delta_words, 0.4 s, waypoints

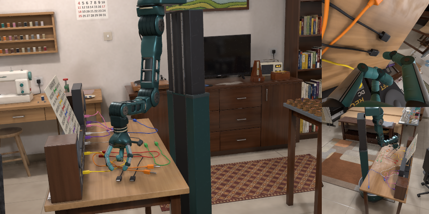R -202 583 1408, -5 82 -58, -6 -58 -81, 42, tips 0 29 107, 26 15 153, -26 15 152. Base. Camera 628, -1 23 97, 100 5 0

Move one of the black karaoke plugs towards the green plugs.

R right 3 down 3 near 1 ccw 2 close 1t500500499i500500500m500500500 B500500500
